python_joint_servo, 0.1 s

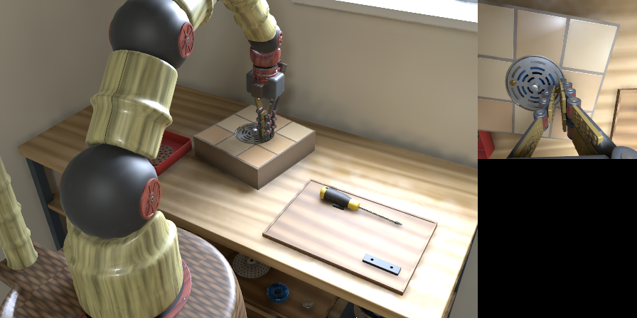R joints -16 47 23 62 0 48 -166, 730 200 93, 0 0 -100, 4 -100 0, 7. Torso joints 323. Base. Camera -290 -450 849, 66 48 -57, 57 -82 -3
arm.servo_j([-0.277, 0.821, 0.405, 1.083, 0.002, 0.829, -2.902])
arm.gripper.move(0.007)
torso.move(0.323)
base.move(0.000, 0.000, 0.000)

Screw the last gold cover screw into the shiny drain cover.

arm.servo_j([-0.278, 0.826, 0.407, 1.080, 0.002, 0.824, -2.901])
arm.gripper.move(0.005)
